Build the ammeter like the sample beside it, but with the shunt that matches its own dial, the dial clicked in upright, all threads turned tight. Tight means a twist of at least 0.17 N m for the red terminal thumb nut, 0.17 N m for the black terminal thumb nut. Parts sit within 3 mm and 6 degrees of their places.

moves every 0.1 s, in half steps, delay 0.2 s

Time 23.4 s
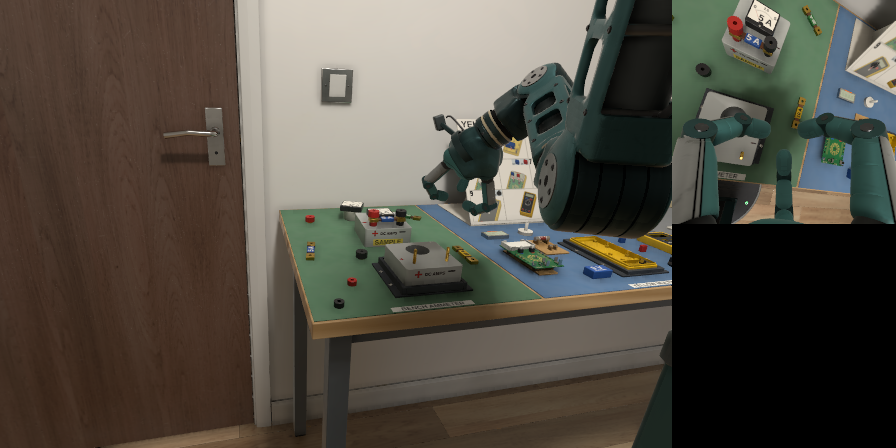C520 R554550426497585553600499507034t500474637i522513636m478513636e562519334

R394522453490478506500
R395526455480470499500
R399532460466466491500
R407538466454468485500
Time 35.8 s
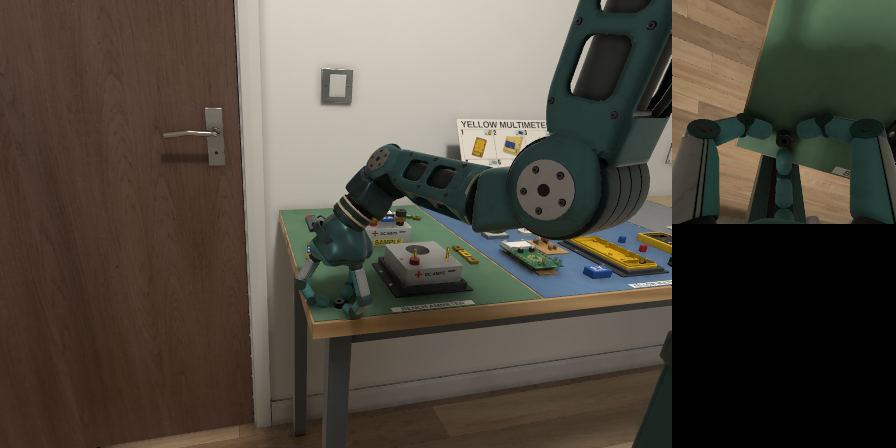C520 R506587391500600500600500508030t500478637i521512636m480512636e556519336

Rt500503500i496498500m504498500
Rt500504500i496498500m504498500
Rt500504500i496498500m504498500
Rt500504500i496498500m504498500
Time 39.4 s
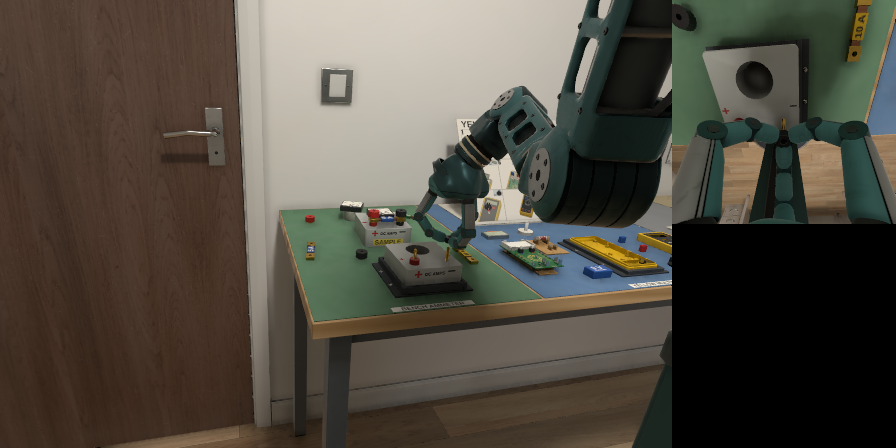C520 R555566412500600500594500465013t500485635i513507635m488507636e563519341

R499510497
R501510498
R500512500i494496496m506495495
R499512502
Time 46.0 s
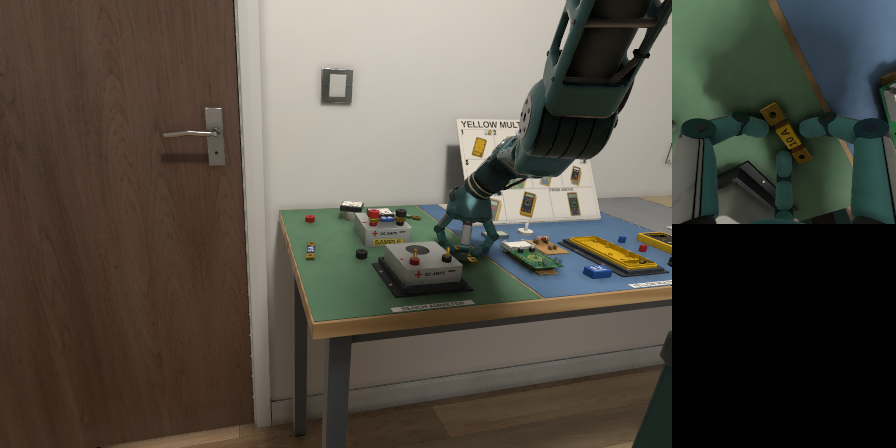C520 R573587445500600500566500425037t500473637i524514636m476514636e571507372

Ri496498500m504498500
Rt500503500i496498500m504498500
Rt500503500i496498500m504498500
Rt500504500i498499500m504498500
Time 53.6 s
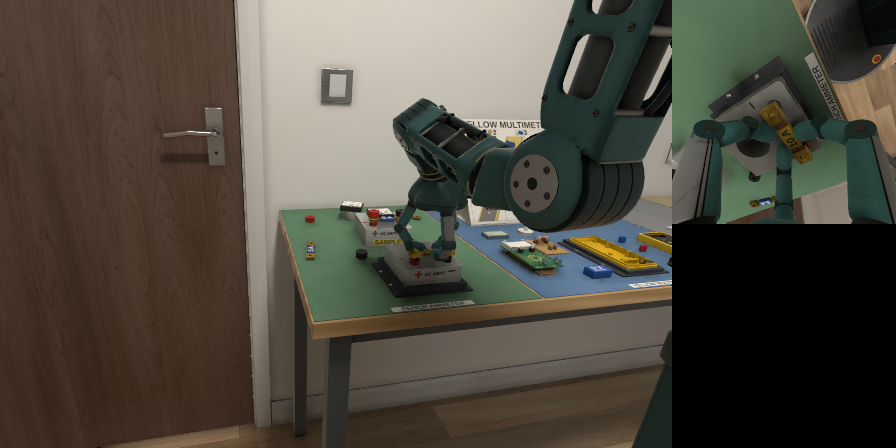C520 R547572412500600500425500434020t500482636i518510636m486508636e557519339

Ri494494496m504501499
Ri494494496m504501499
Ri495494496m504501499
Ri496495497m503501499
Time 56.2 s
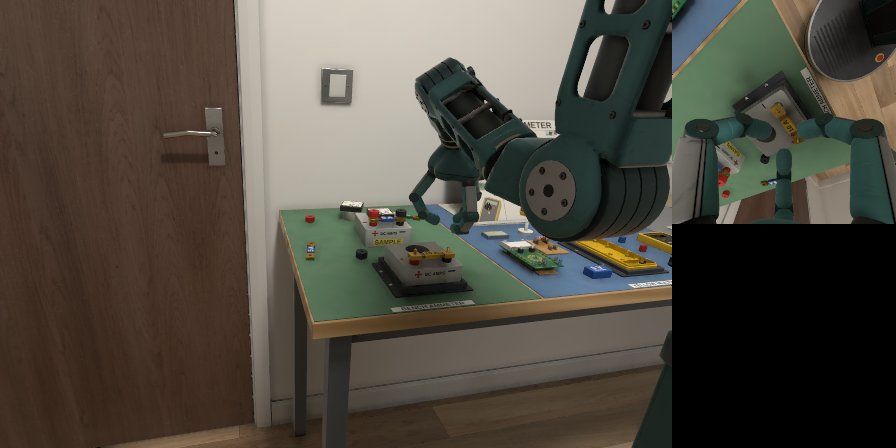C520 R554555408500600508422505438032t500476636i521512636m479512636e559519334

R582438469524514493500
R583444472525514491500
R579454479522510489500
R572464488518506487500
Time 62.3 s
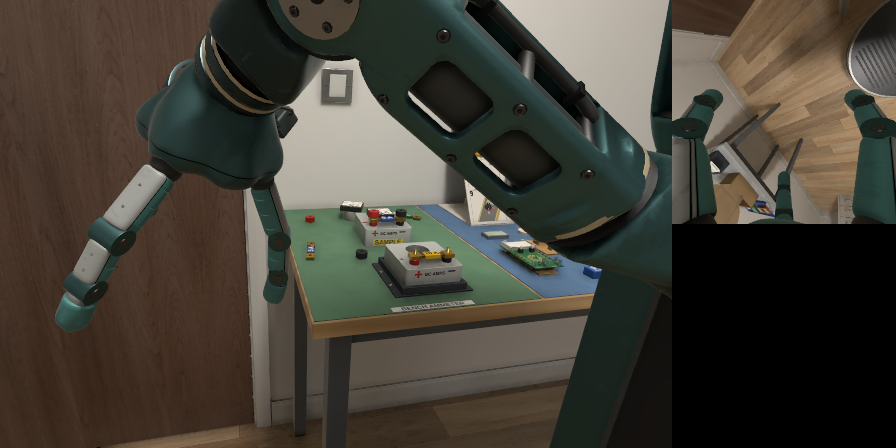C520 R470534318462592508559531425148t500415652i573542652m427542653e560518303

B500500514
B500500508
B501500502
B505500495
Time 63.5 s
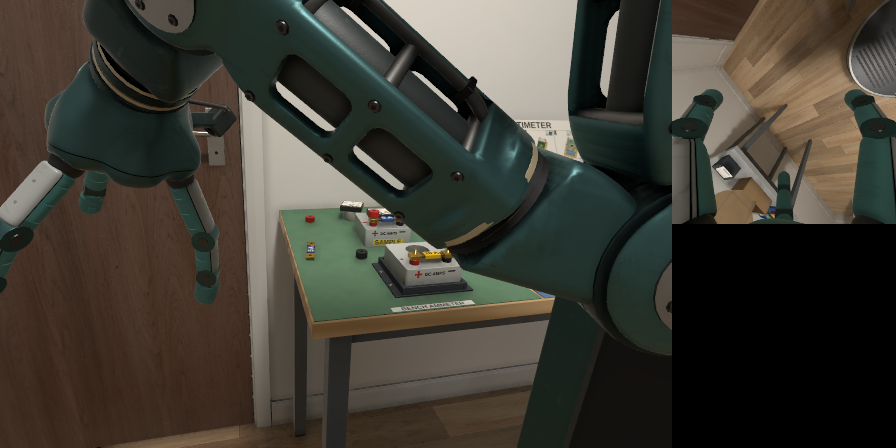C520 R452534323463592513549531419148t500415652i573542652m427542653e539518297

B562496434
B566496429
B569495426
B572495424
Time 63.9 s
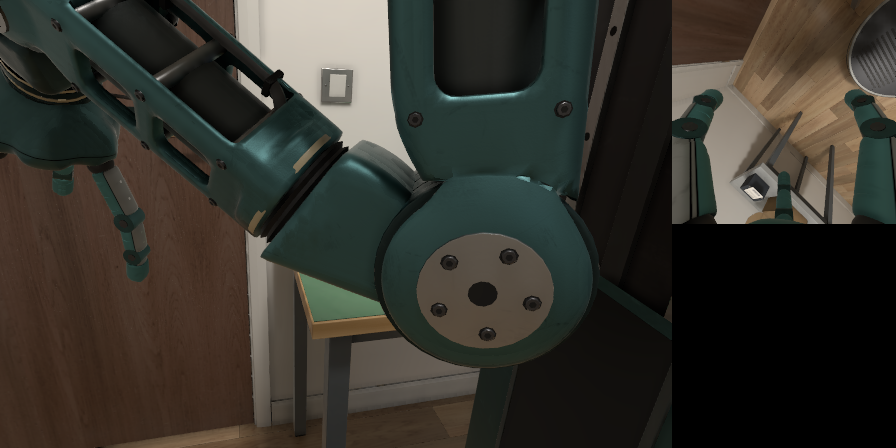C520 R432534337466592520532531411148t500415652i573542652m427542653e512518295

R500500504 B573495423
B573494422
B573494421
B572494424
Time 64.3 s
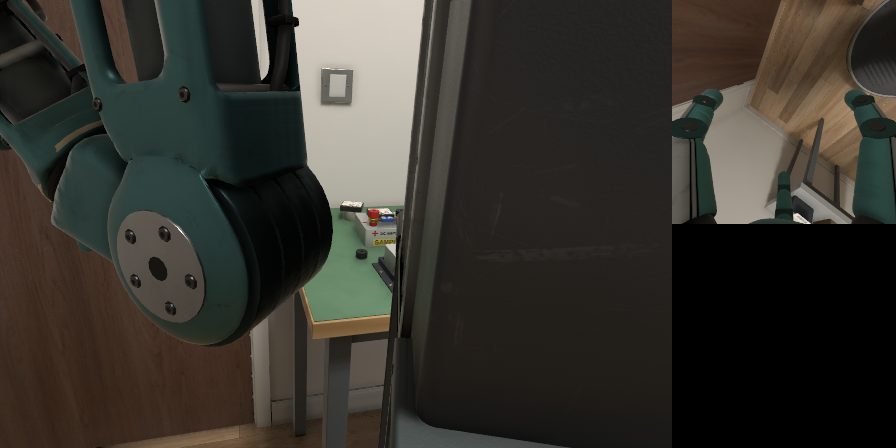C520 R414534356471592526514531406148t500415652i573542652m427542653e488518297

B570495427
B568495429
B565495433
B560496436
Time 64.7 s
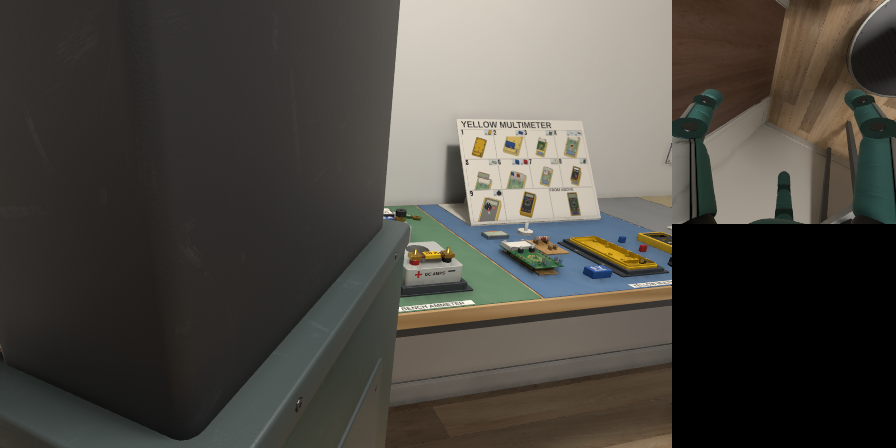C520 R399534382478592532492531405148t500415652i573542652m427542653e458518307

B555496442
R503500499 B550497447
B545497454
B538498461
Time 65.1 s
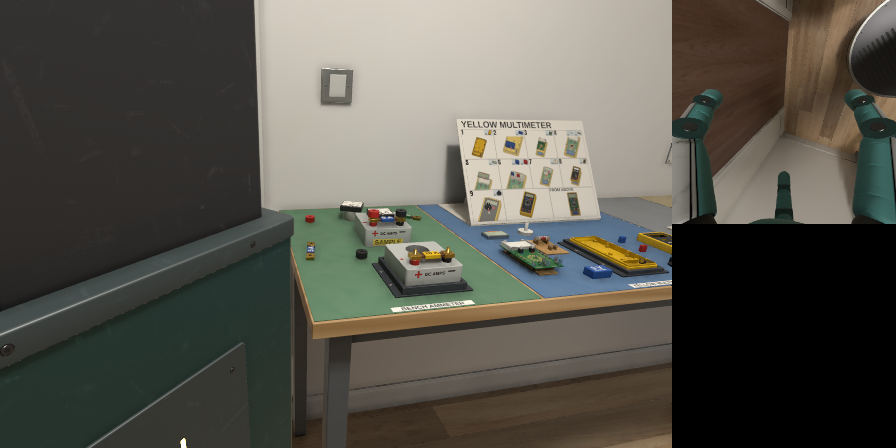C520 R391534407485592536472531409148t500415652i573542652m427542653e430518324

B531498468
R501498498 B524499476
R502498496 B517499484
B509499492
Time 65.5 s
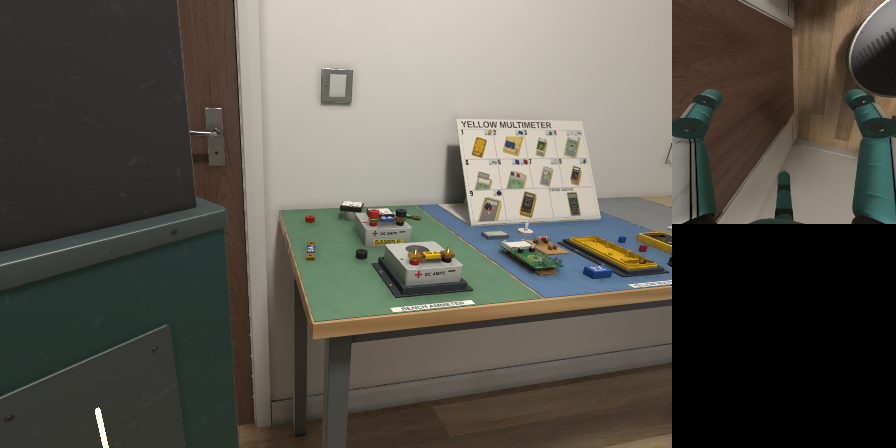C520 R389534419489592537463531412148t500415652i573542652m427542653e421518332

B503499495
B502499493
B504499485
B507499478
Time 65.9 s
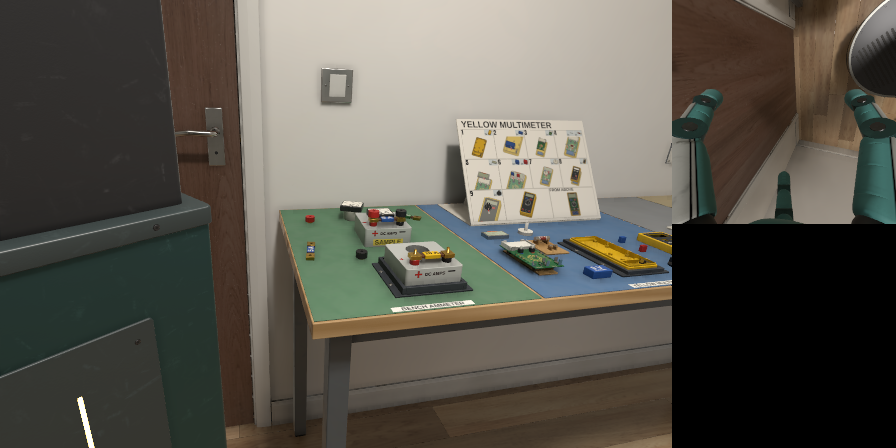C520 R388534422490592537461531413148t500415652i573542652m427542653e417518335

B509499472
B512499466
B514499460
B516498455
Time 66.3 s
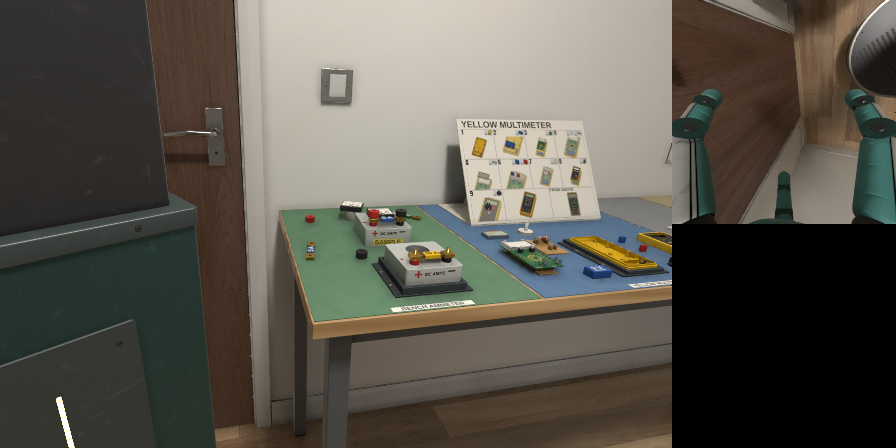C520 R393534427492592538455531416148t500415652i573542652m427542653e416518337

B518498450
B520498446
B522498442
R501500503 B524498436
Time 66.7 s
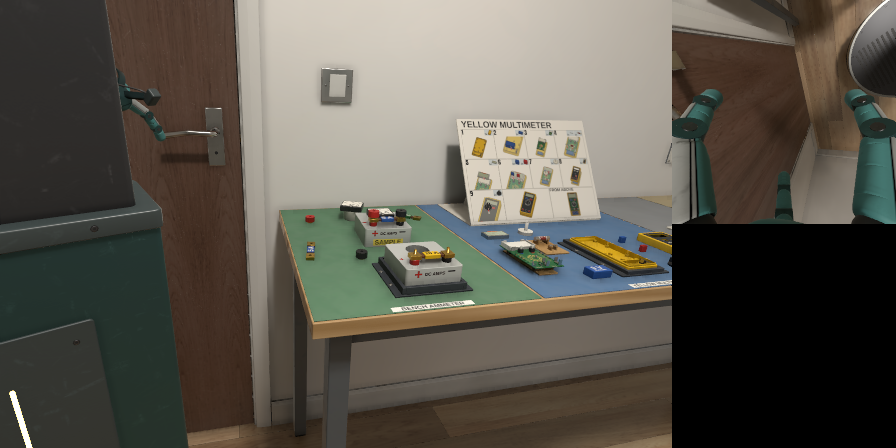C520 R402534435498592539443531424148t500415652i573542652m427542653e411518344

B525498432
B526498429
B526498426
B527497424
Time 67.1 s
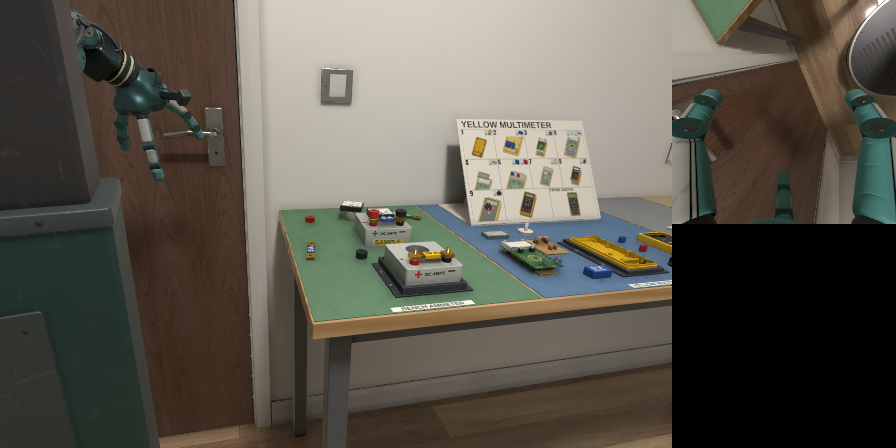C520 R419534447507592538427531439148t500415652i573542652m427542653e406518357

B528497422
B529497422
B529497422
B529497421
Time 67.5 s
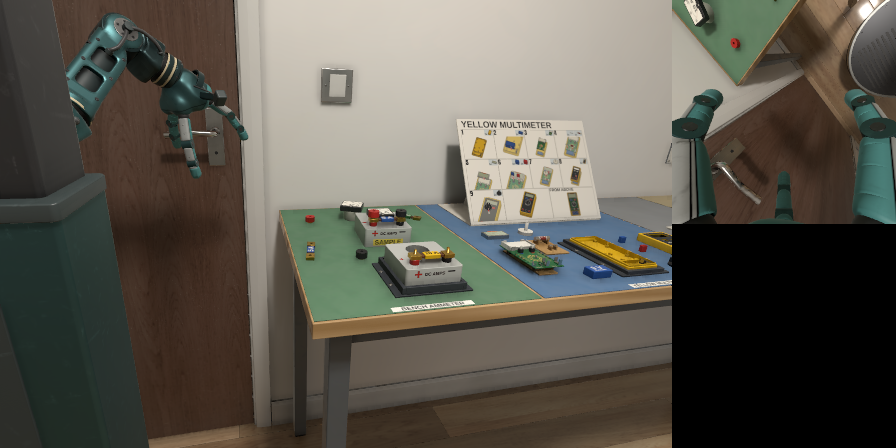C520 R437534454515592536415531457148t500415652i573542652m427542653e404518367

B528498422
B528498424
R501500498 B527498425
B527498425
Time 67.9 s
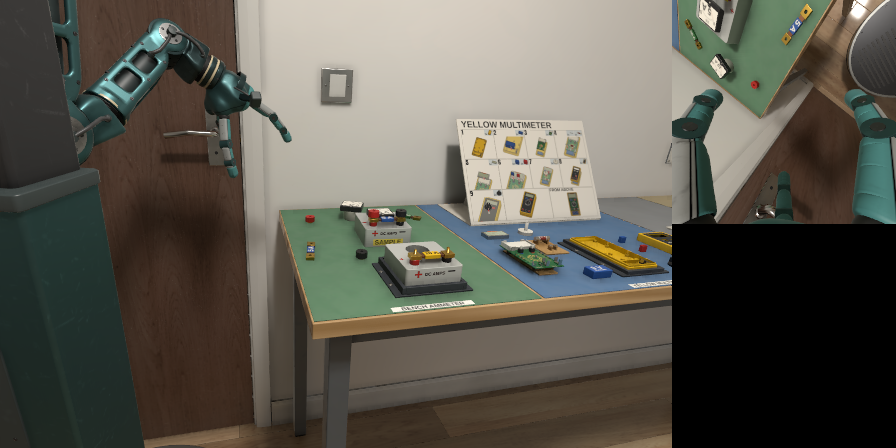C520 R461534457525592530407531482148t500415652i573542652m427542653e406518384

B525498429
B524498432
B523498437
B522498441
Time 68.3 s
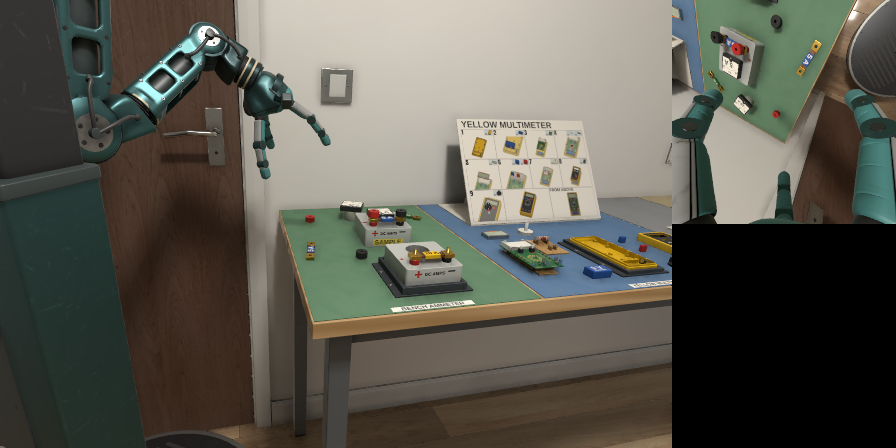C520 R479534455530592524405531502148t500415652i573542652m427542653e409518393

B520498446
B517499451
B515499456
R498500499 B514499460
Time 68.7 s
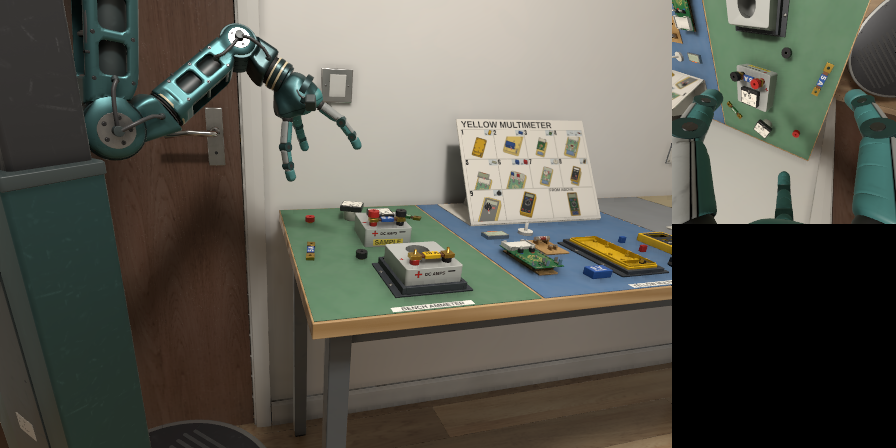C520 R495534449535592518407531521148t500415652i573542652m427542653e416518404

B512499466
B509499473
B506499480
B504499486
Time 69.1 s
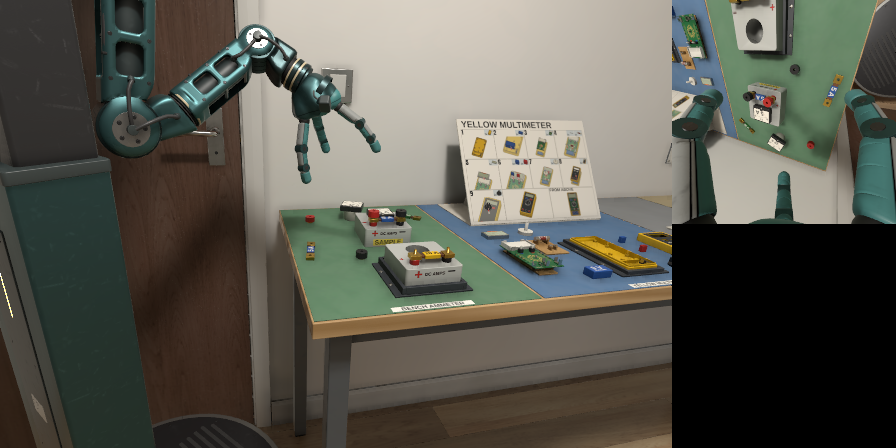C520 R503534445536592514410531529148t500415652i573542652m427542653e419518408

R497498501 B502499492
hold
hold
R508502518501494494500t500503500i499499500m501500500 B500500500
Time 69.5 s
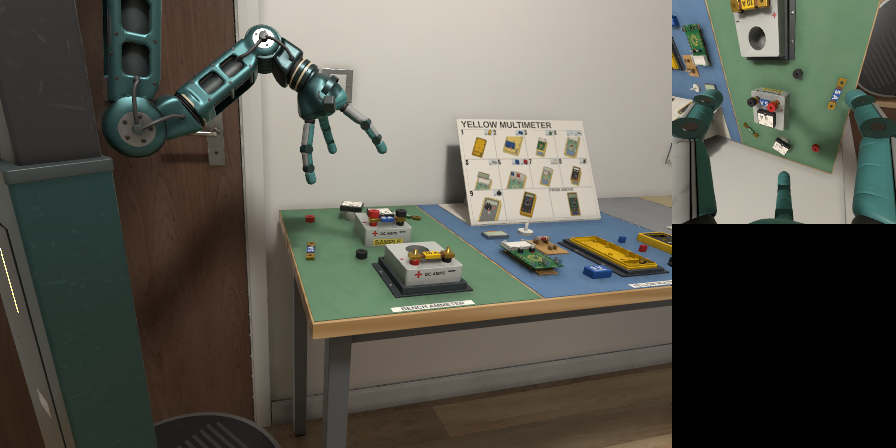C520 R505534444537592513411531532148t500415652i573542652m427542653e420518409

R516506538504486488500t500508500i494497500m506497500
R520516560507480483500t500513500i489494500m510494500
R520528577507474479500t500511500i490494500m510494500
R519538592506470480500t500508500i490494500m509495500
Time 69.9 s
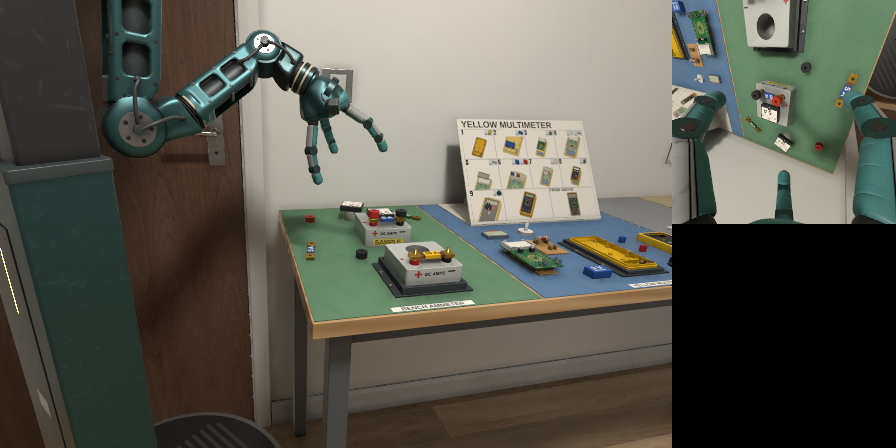C520 R507535450541590517410535527143t500421652i569540653m431540653e421518409

R521546602506468485500t500505500i490494500m509495500
R522550607503468490500t500504500i490494500m509495500
R521552606498470495500t500505500i490494500m509495500
R520552603489472508500t500507500i490494500m510495500
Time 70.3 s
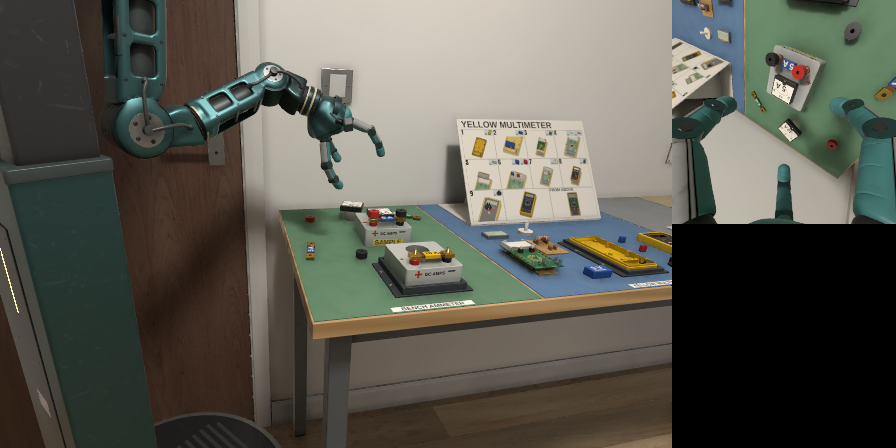C520 R512543470546583530412546509116t500432653i556532653m443533653e423519409

R517552600480474521500t500508500i496498500m510494500
R516546590469478533500t500508500i496498500m504498500
R511542576461480540500t500508500i497498500m504498500
R509532559461484540500t500508500
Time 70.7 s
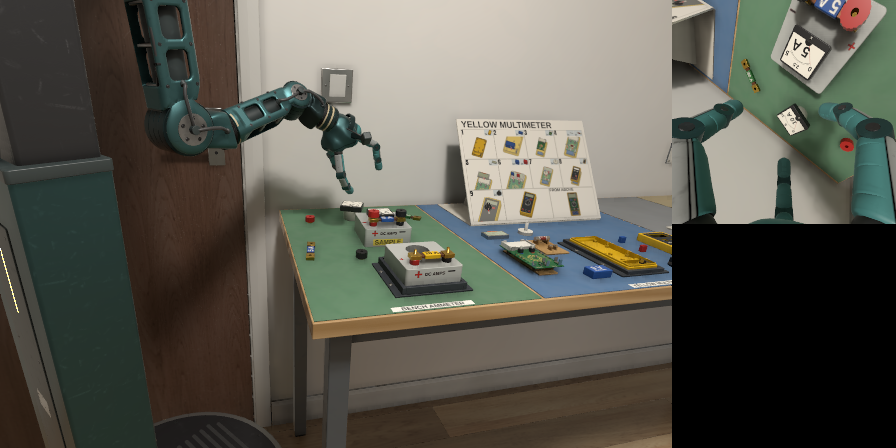C520 R515555492533590529408537487095t500440653i547527653m454527653e435520421

R504524543466488534500t500499500i496498500m505497500
R499516527475492525500t500499500i499499500m501499500
R496512512485494515500t500503500
R496506503494496508500i496498499m503498499
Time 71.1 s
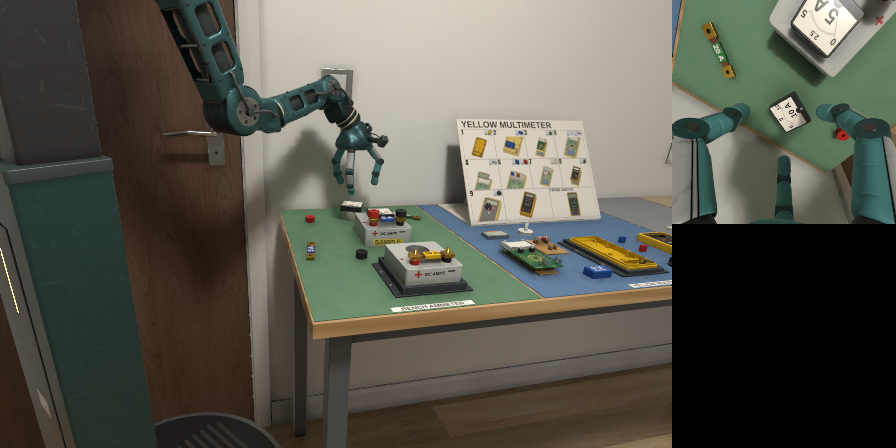C520 R515562503503600502405504470086t500445653i543525653m457525653e455512445

Rt500501500i501500500m499500500
Rt500501500
Rt500501500i502501500m498501500
R500502500
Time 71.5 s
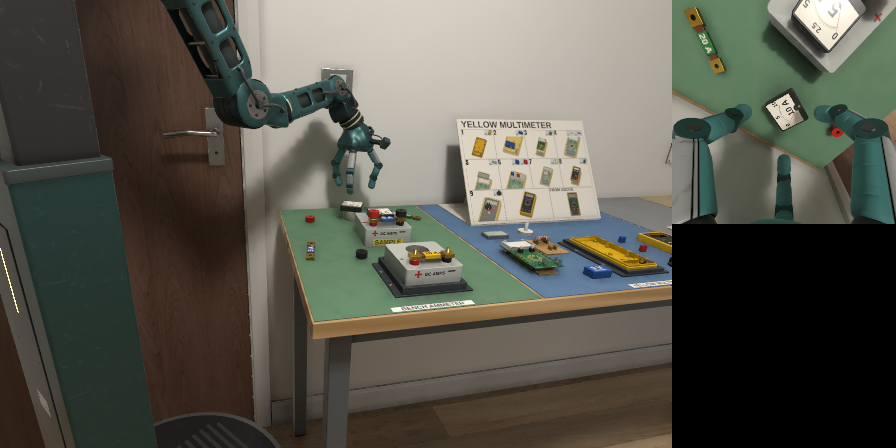C520 R515563503500600499405499468084t500448653i543525653m457525653e457510447

R500510500
R500522500
R500534500
R500540500
R500540500
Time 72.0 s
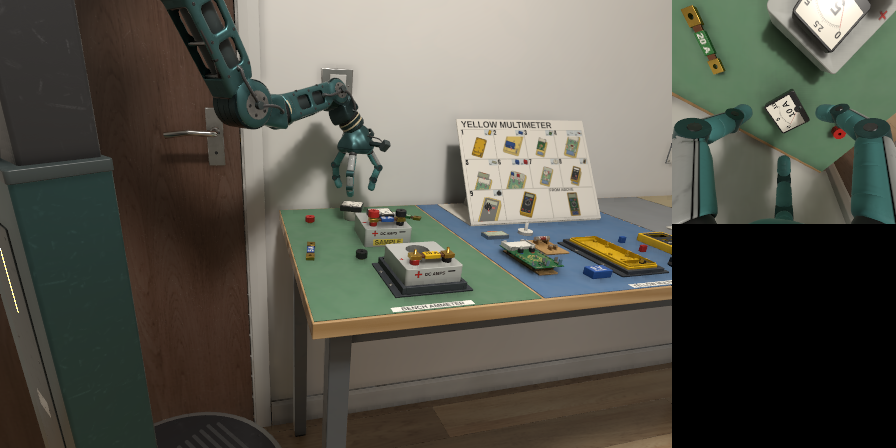C520 R515565503500600500405499468084t500450653i544525652m456525652e457511447

R500534500
R500524500
R498514499
R500506500
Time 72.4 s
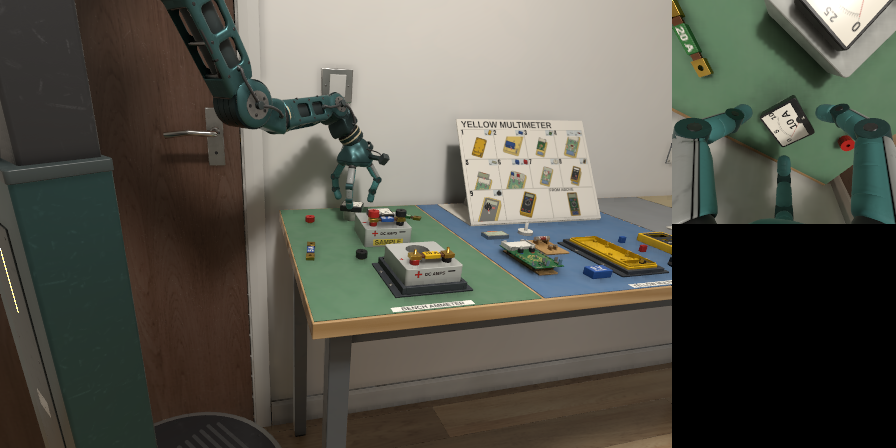C520 R515573503500600499405499468084t500450653i544525652m456525652e457510447

hold
R500500500
hold
Rt500503500i498499500m502499500
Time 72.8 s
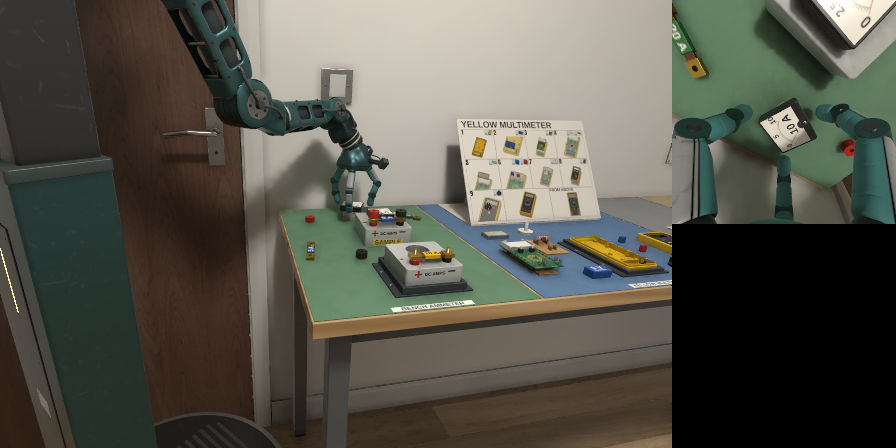C520 R515575503500600500405500468084t500450653i544525652m456525652e457510447

Rt500505500i496498500m504497500
Rt500505500
Rt500505500i496498500m504498500
Rt500505500i496498500m504498500
Rt500505500i496498500m504498500
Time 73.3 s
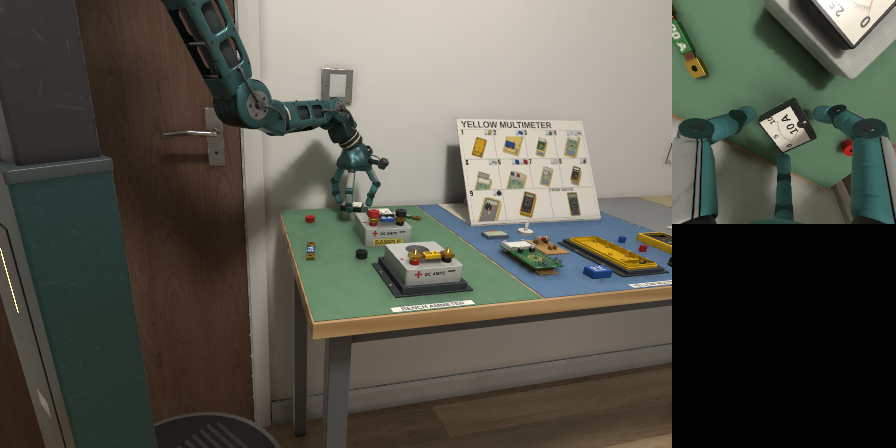C520 R515575503500600500405500468076t500454653i540523652m460523652e457510447

Rt500505500i496498500m504498500
Rt500505500i496498500m504497500
Rt500506500i496498500m504497500
Rt500500499i496498500m501500500
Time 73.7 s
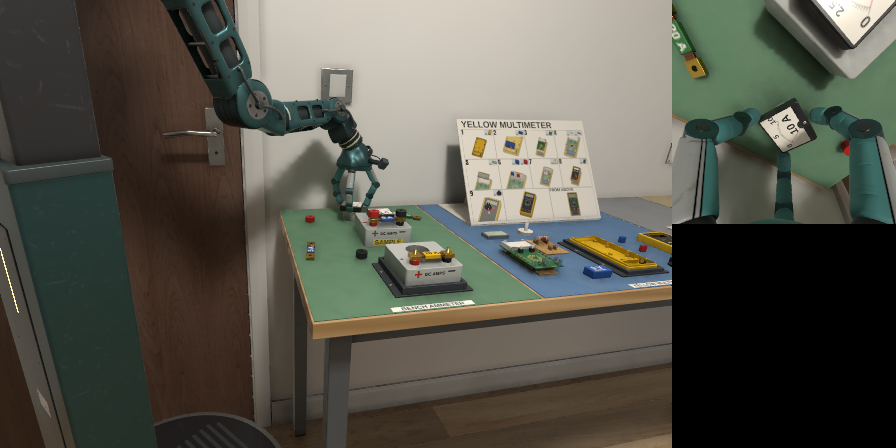C520 R515575503500600500405500468065t500460653i536521652m464521653e457510447

Rt500502500i499500500
Rt500511497i489493497m513493497
Rt500521494i478487492m524486491
Rt500527490i469482486m532481485
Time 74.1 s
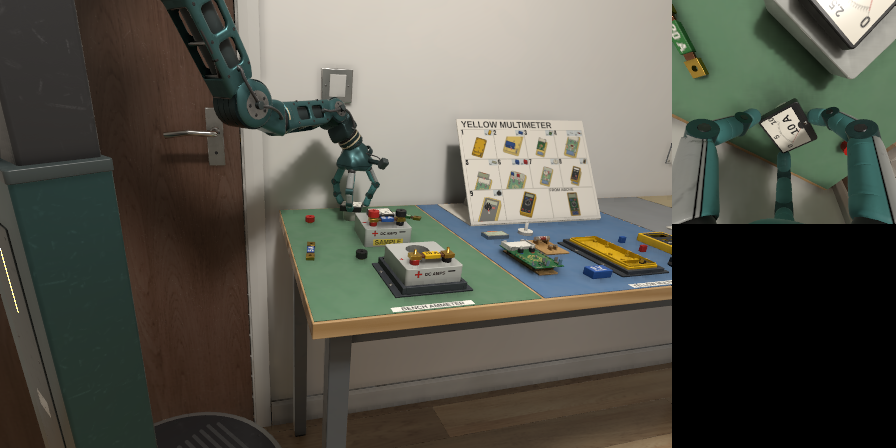C520 R515575503500600500405500468064t500461653i535520653m464521653e457510447

Ri470483487m531482486
hold
Rt500525491
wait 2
R500490500
R500482500501502498500
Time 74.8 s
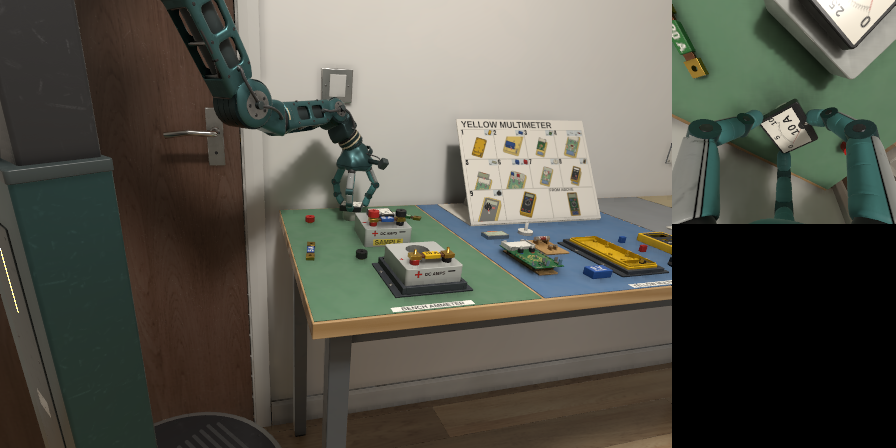C520 R515575503500600500405500468059t500463652i533519652m466520652e457510447

R502476496505506496500
R504472493508512493500
R504474488512526490500
R505480487516538488500
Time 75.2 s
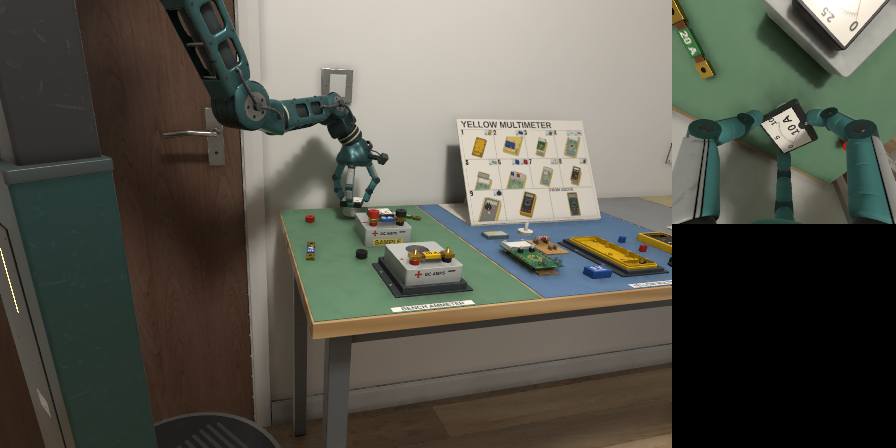C520 R515571503503600503404503472059t500463652i533519652m466520652e455512445

R507482483520550488500
R510480481524556488500
R512478477529562488500
R511478474533566488500
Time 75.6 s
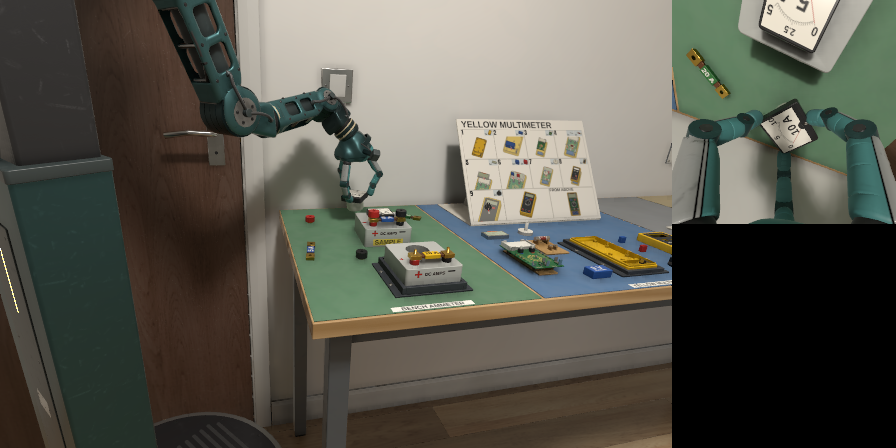C520 R517567500512598513401512502059t500463652i533519652m466520652e452514442

R511480474534566491500
R511482474535564494500
R513480475536564496500
R512482473537564499500
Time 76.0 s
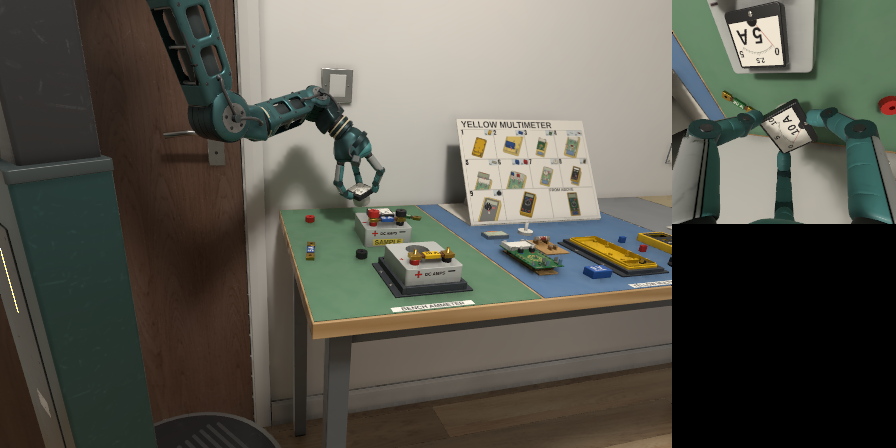C520 R520562495529592526414513550059t500463652i533519652m466520652e448516437

R513482471539564503500
R514484469542564506500
R515484467544564507500
R515484467544564510500
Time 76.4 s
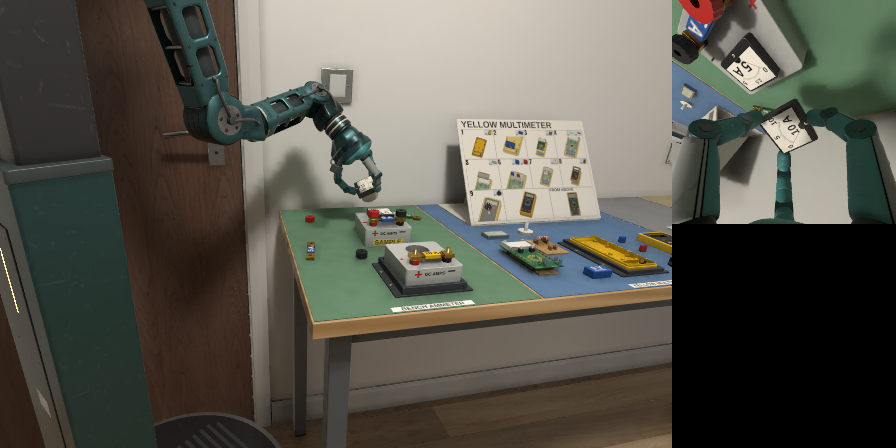C520 R523558489545582535452489587059t500463652i533519652m466520652e446517434

R515486467543562514500
R515486467539560516500
R516486466540560519500
R515488463543562521500
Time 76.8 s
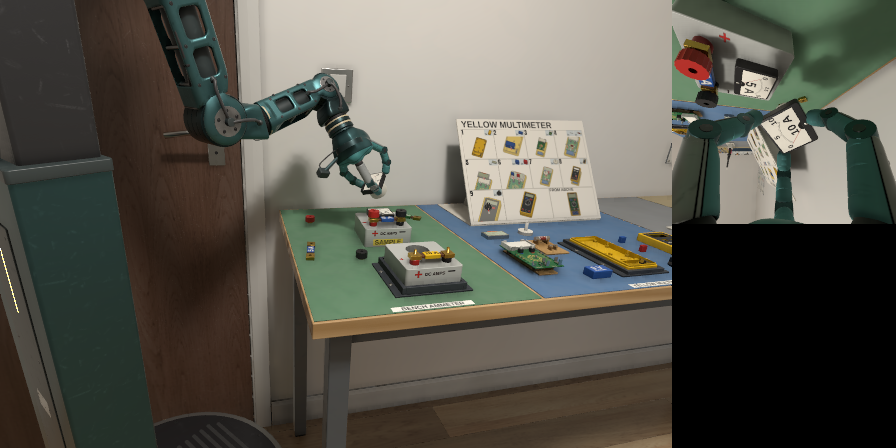C520 R526555482554576537492461592059t500463652i533519652m466520652e447517432

R515488463542562523500
R514490465540560523500
R514492465538560522500
R514494465538560522500
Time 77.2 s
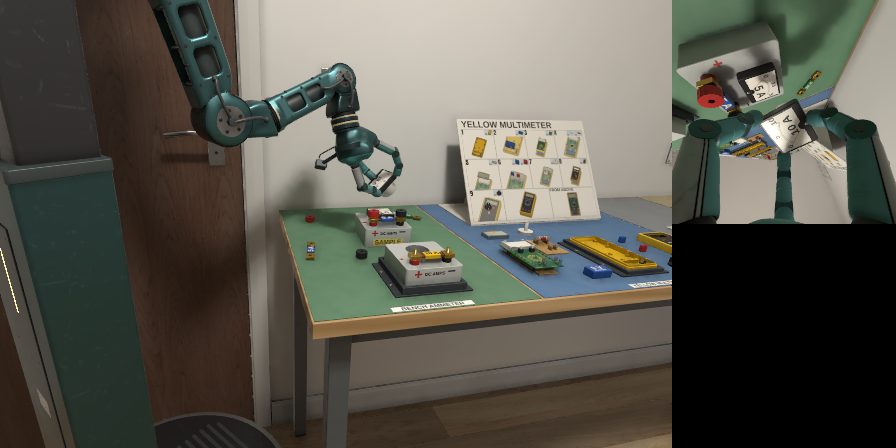C520 R530552475558574534538438569059t500463652i533519652m466520652e450517431

R514494465541558522500
R513494462542558520500i470484487m530481486
R512496461540560519500i470484487m530481486
R513498462540560519500i470484487m530481486
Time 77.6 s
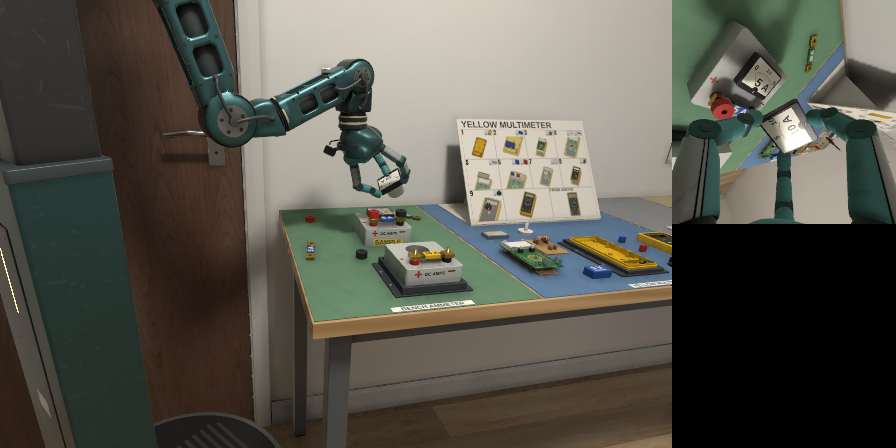C520 R533551466560574529572434519059t500463652i533519652m466520652e454516427

R513498462541562522500i470484487m530481486
R513500459541566524500i470484487m530481486
R512502461539564525500i470485487m530481486
R512502461537562524500i470485487m530481486
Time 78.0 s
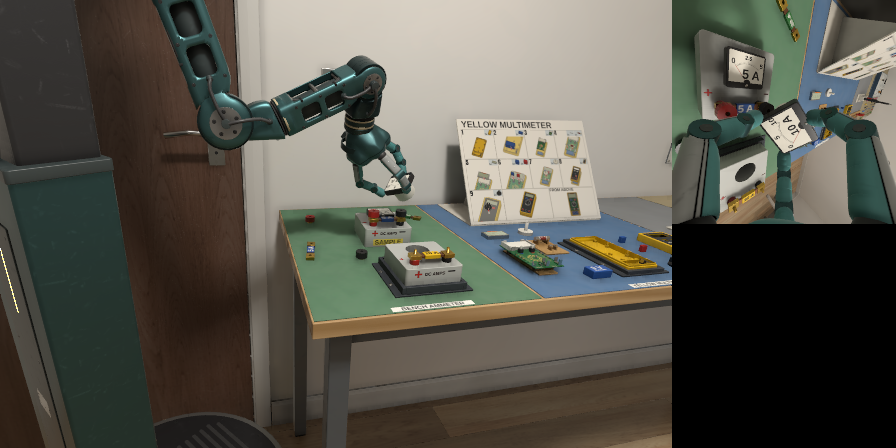C520 R536550457560576523578448465059t500463652i533519652m466520652e454517423

R513502464532560524500i470485486m530481486
R510504464531560523500i470485486m530481486
R511504463530562525500i470485487m530481486
R511506463529564527500i471485487m530481486
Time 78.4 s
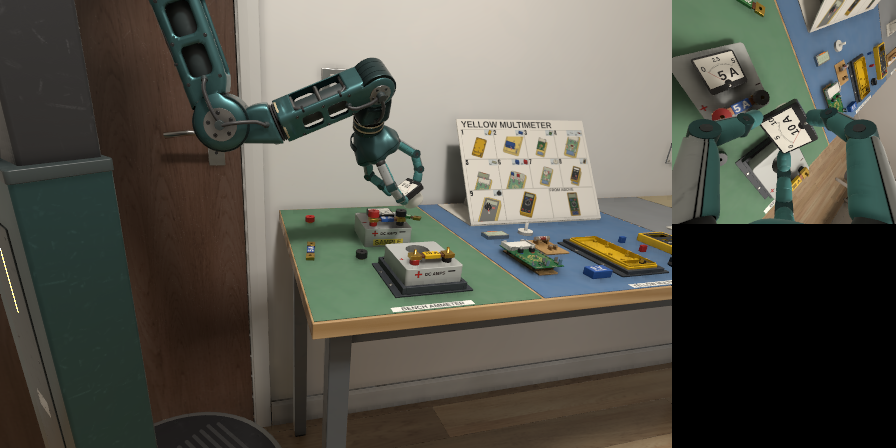C520 R539551449555582516560475424059t500463652i533519652m466520652e454517420

R511506463526566528500i471485487m530481486
R511508463523566528500i470485487m530481486
R511508463522564527500i470485487m530481486
R509508466520564526500i470485487m530481486
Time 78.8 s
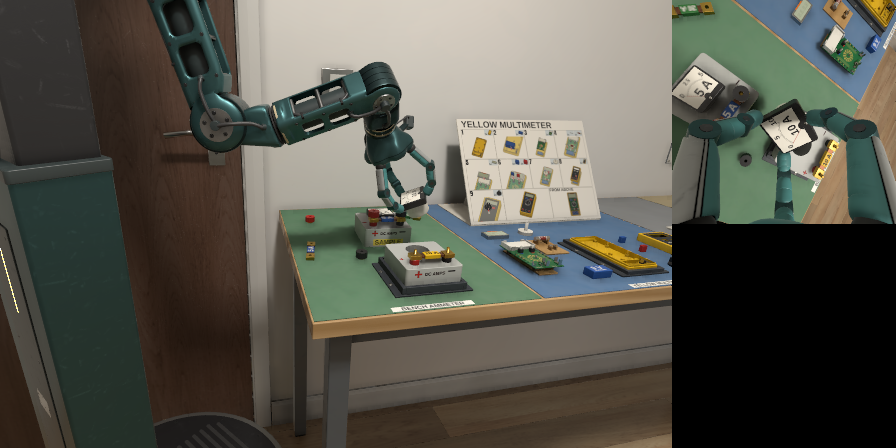C520 R541553441543590509518501402059t500463652i533519652m466520652e455517418

R509510466517566527500i470485487m530481486
R508512464514568530500i470485487m530481486
R508514464511568531500i470485487m530481486
R508514468507566529500i470485487m530481486
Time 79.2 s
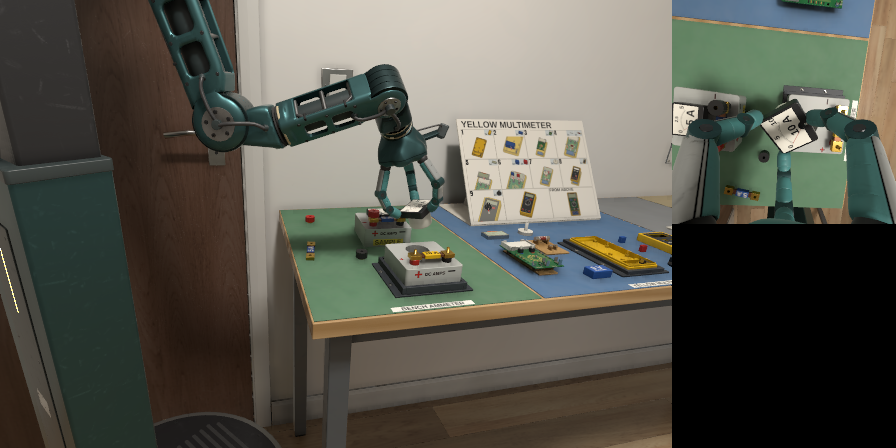C520 R542555434529596505475513404059t500463652i533519652m466520652e456516417

R507512474505558525500i470485487m530481486
R502510479502546522500i470485487m530481486
R500510482500528518500i470485487m530481486
R499510486499512515500i470485487m530481486
